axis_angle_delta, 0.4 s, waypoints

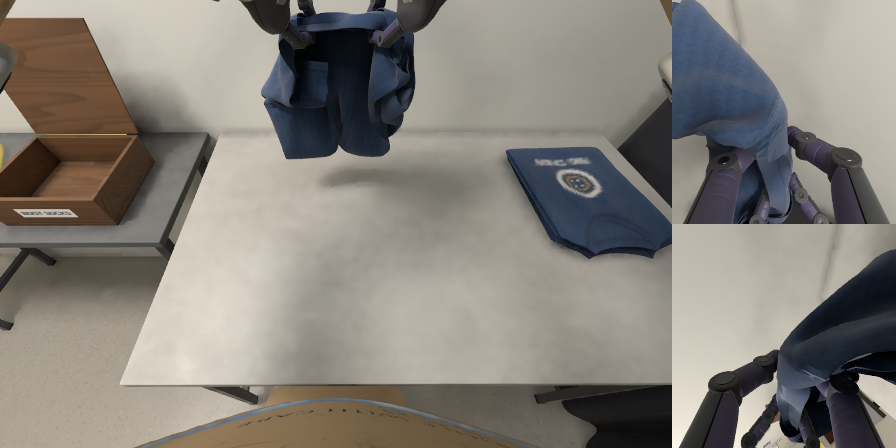R 599 -59 413, 77 35 -54, -57 0 -82, 0, tips 0 -7 147, 0 10 148. L 600 39 411, 77 -34 -54, 58 0 82, 0, tips 0 7 147, 0 -10 148. Base. Head 0 53. Camera 97 0 565, 60 0 -80, 0 -100 0

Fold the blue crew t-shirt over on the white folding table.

right position: 1.6 0.7 -1.5; gripper: 0.0; thumb: 0.0 3.4 -2.3; index: 0.0 -4.8 -3.7
left position: 1.6 0.7 -1.5; gripper: 0.0; thumb: 0.0 -3.3 -2.2; index: 0.0 4.7 -3.6
base: 0.0 0.0 0.0
